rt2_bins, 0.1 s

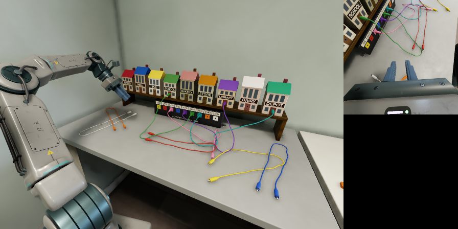R 563 130 173, 10 -63 -77, -99 -16 0, 24. Base. Camera -112 -253 430, 88 19 -43, 21 -98 1

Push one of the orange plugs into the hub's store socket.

0 126 133 120 128 127 113 200 128 128 128
